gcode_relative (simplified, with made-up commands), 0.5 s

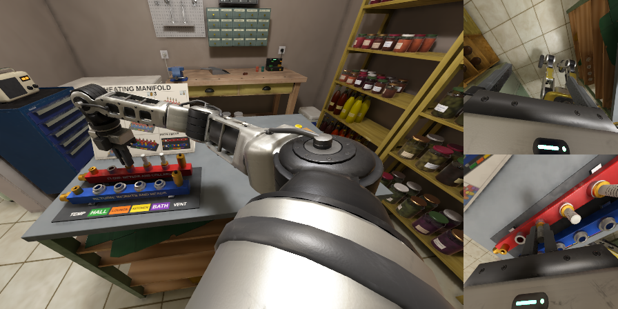R 577 -257 86, 0 0 -100, -98 -21 0, 13. L 306 264 319, 0 0 -100, 0 -100 0, 110. Base. Head -62 38. Camera 81 -76 427, 37 -69 -62, -88 -47 0

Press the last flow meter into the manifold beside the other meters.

T1 G91 G1 X0.6 Y-0.4 Z-2.1 A-0.1 B0.0 C0.4 S24.7
